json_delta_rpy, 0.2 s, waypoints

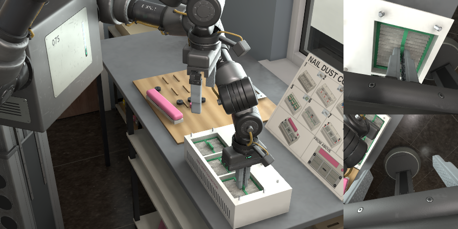R 518 -99 434, 0 0 -100, 0 -100 0, 110. L 602 24 94, 0 0 -100, -77 -64 0, 5. Base. Camera 752 -1014 988, -27 80 -54, 95 31 -1

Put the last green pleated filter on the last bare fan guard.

{"right": {"position": {"x": 0.0, "y": -0.1, "z": 0.0}}, "left": {"position": {"x": 0.1, "y": -0.1, "z": 0.1}, "grip": 0.24}, "base": {"forward": 0.1, "left": 0.0, "turn_left": 0.0}}
